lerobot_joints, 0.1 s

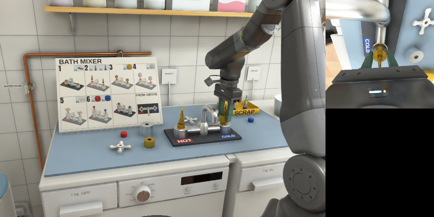R joints 34 32 87 0 61 86, 421 -322 87, 0 0 -100, 87 -50 0, 39. Torso joints 410. Base. Camera 71 589 471, 54 -76 -36, -81 -59 3
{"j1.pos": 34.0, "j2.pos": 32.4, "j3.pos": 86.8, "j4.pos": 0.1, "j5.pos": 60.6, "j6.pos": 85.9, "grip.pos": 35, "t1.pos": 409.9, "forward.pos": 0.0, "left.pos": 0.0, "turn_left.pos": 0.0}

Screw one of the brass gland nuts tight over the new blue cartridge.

{"j1.pos": 34.0, "j2.pos": 32.5, "j3.pos": 86.8, "j4.pos": 0.1, "j5.pos": 60.6, "j6.pos": 110.9, "grip.pos": 26, "t1.pos": 409.9, "forward.pos": -0.1, "left.pos": 0.2, "turn_left.pos": 0.0}
